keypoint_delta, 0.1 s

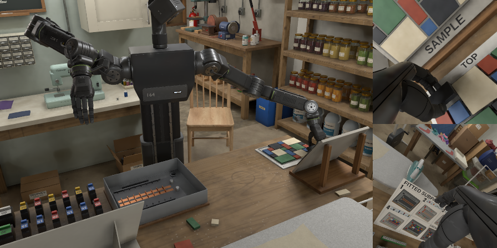R -306 376 943, 0 100 0, 22 0 -98, 81, tips 13 -10 103, 18 89 104, 3 90 105, -11 90 102, -24 88 86. L 603 793 1460, -10 98 18, -43 -20 88, 22, tips 12 -23 104, 20 -58 105, 5 -58 105, -9 -35 47, -18 -35 43. Base. Camera 837, -1 41 91, 100 3 0

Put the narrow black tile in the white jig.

R499500500501500501501500500 L506503502507503489494497515t501489497i499506498m500506498r500500500l500500500 B500500500
